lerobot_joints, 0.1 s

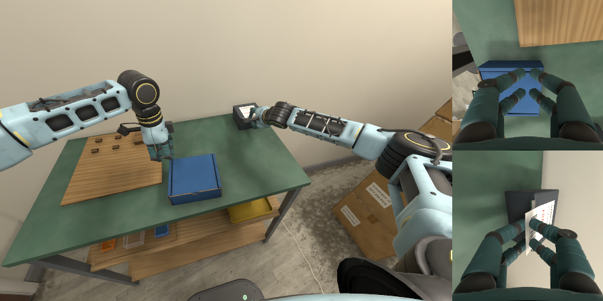R joints 74 55 -85 88 41 -42 54, 688 -301 80, 79 1 -61, 61 1 79, 0, tips 19 -4 130, 19 9 130, -19 9 131, -19 -5 130. L joints 100 23 -97 81 99 -89 -127, 521 76 126, 0 0 -100, 100 -8 0, 5, tips 19 11 131, 19 -11 131, -19 -11 131, -19 10 131. Torso joints 672. Base. Head -15 47. Camera 131 -21 522, 66 -18 -73, -26 -97 0
{"right_j1.pos": 74.1, "right_j2.pos": 55.1, "right_j3.pos": -84.9, "right_j4.pos": 88.3, "right_j5.pos": 40.7, "right_j6.pos": -41.5, "right_j7.pos": 53.8, "right_grip.pos": 0, "right_thumb_x.pos": 18.5, "right_thumb_y.pos": -4.0, "right_thumb_z.pos": 130.5, "right_index_x.pos": 18.6, "right_index_y.pos": 9.4, "right_index_z.pos": 130.4, "right_middle_x.pos": -18.6, "right_middle_y.pos": 9.2, "right_middle_z.pos": 131.0, "right_ring_x.pos": -18.6, "right_ring_y.pos": -4.8, "right_ring_z.pos": 129.7, "left_j1.pos": 99.7, "left_j2.pos": 22.9, "left_j3.pos": -96.8, "left_j4.pos": 80.7, "left_j5.pos": 99.2, "left_j6.pos": -88.6, "left_j7.pos": -127.4, "left_grip.pos": 5, "left_thumb_x.pos": 18.5, "left_thumb_y.pos": 10.6, "left_thumb_z.pos": 131.1, "left_index_x.pos": 18.6, "left_index_y.pos": -10.7, "left_index_z.pos": 131.0, "left_middle_x.pos": -18.6, "left_middle_y.pos": -10.8, "left_middle_z.pos": 130.7, "left_ring_x.pos": -18.6, "left_ring_y.pos": 10.4, "left_ring_z.pos": 130.8, "t1.pos": 671.6, "forward.pos": 0.0, "left.pos": 0.0, "turn_left.pos": 0.0, "pan.pos": -14.8, "tilt.pos": 46.7}

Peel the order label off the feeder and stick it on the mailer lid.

{"right_j1.pos": 75.9, "right_j2.pos": 57.4, "right_j3.pos": -83.9, "right_j4.pos": 92.4, "right_j5.pos": 42.8, "right_j6.pos": -44.7, "right_j7.pos": 53.0, "right_grip.pos": 0, "right_thumb_x.pos": 18.5, "right_thumb_y.pos": 5.7, "right_thumb_z.pos": 125.5, "right_index_x.pos": 18.6, "right_index_y.pos": -5.7, "right_index_z.pos": 123.1, "right_middle_x.pos": -18.6, "right_middle_y.pos": -7.5, "right_middle_z.pos": 123.7, "right_ring_x.pos": -18.6, "right_ring_y.pos": 6.5, "right_ring_z.pos": 123.1, "left_j1.pos": 99.8, "left_j2.pos": 23.1, "left_j3.pos": -96.7, "left_j4.pos": 81.3, "left_j5.pos": 99.2, "left_j6.pos": -88.6, "left_j7.pos": -127.0, "left_grip.pos": 5, "left_thumb_x.pos": 18.5, "left_thumb_y.pos": 11.2, "left_thumb_z.pos": 131.1, "left_index_x.pos": 18.6, "left_index_y.pos": -11.1, "left_index_z.pos": 131.1, "left_middle_x.pos": -18.6, "left_middle_y.pos": -11.1, "left_middle_z.pos": 130.8, "left_ring_x.pos": -18.6, "left_ring_y.pos": 10.8, "left_ring_z.pos": 130.9, "t1.pos": 671.5, "forward.pos": 0.0, "left.pos": 0.0, "turn_left.pos": 0.0, "pan.pos": -14.8, "tilt.pos": 46.7}
